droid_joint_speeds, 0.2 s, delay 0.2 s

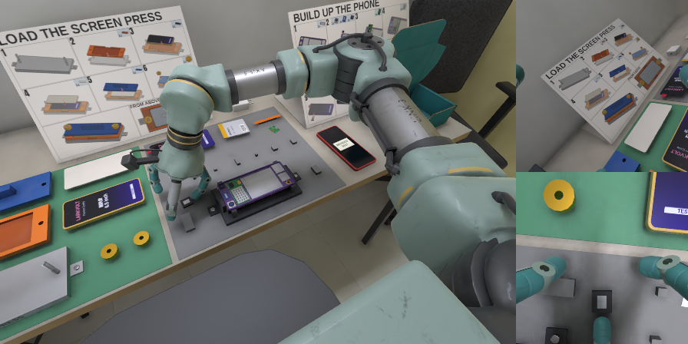R joints 91 29 -94 108 -107 79 -100, 453 -20 834, -3 34 -94, 91 -39 -17, 74, tips 0 -45 147, 39 22 146, -39 23 147. L joints 22 83 -20 126 -75 11 -115, 503 277 1046, 75 -66 -6, -66 -75 -1, 142, tips 0 82 147, 71 -41 147, -71 -41 147. Torso joints 251. Base. Head -27 49. Camera 94 -34 1284, 58 -30 -76, -45 -89 0

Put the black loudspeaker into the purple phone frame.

[-0.01, -0.11, 0.01, -0.04, -0.03, -0.01, 0.08, 0.48, 0.000, 0.000, 0.000, 0.000, 0.000, 0.000, 0.000, 0.000, 0.000, 0.01, 0.00, -0.01, 0.00, -0.01, 0.00, 0.01, 0.00, 0.000, 0.000, 0.000, 0.000, 0.000, 0.000, 0.000, 0.000, 0.000, 0.000, 0.000, 0.000, 0.00, 0.00, 0.00]
